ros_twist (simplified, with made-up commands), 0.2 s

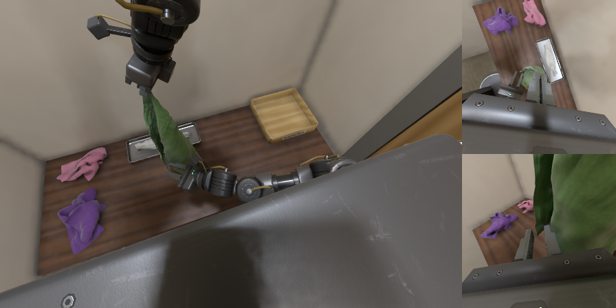R 439 81 173, 63 72 -29, 76 -65 0, 22. L 508 48 468, 24 39 -89, 85 -53 0, 2. Base. Camera 110 -22 821, 43 -16 -89, -34 -94 0

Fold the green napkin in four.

right_twist: {linear: {x: -0.001, y: 0.002, z: 0.001}, angular: {x: -0.02, y: 0.01, z: -0.39}}
right_gripper: {position: 0.022}
left_twist: {linear: {x: 0.000, y: 0.000, z: 0.000}, angular: {x: 0.00, y: 0.00, z: 0.00}}
left_gripper: {position: 0.003}
cmd_vel: {linear: {x: 0.000, y: 0.000}, angular: {z: 0.00}}
